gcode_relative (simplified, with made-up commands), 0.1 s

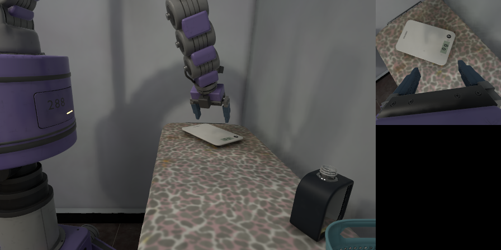R 577 196 857, 20 50 -84, 95 -31 5, 94. Camera 567 -549 1044, -9 95 -29, 99 11 5

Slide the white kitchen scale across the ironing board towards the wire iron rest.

G91 G1 X0.1 Y-1.0 Z0.0
